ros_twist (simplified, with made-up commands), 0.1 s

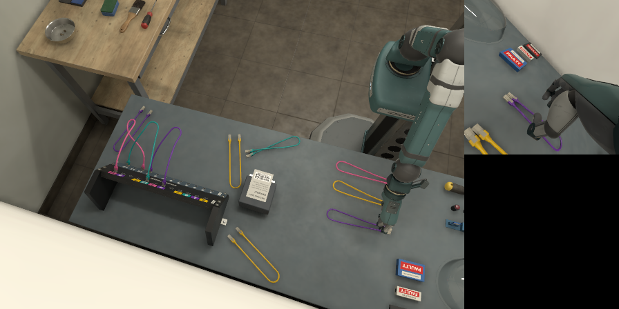R 18 585 933, 1 -5 -100, -5 100 -5, 22, tips 17 21 106, 17 72 107, 6 44 74. Base. Camera 396 937 2090, 16 -34 -93, -95 -31 -5

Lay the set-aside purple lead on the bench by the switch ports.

twist: {linear: {x: 0.000, y: 0.000, z: 0.000}, angular: {x: 0.00, y: 0.00, z: 0.00}}
gripper: {position: 0.022}
thumb: {thumb_x: 0.000, thumb_y: 0.000, thumb_z: 0.000}
index: {index_x: 0.000, index_y: 0.000, index_z: 0.000}
middle: {middle_x: 0.000, middle_y: 0.000, middle_z: 0.000}
cmd_vel: {linear: {x: -0.090, y: 0.000}, angular: {z: -0.01}}
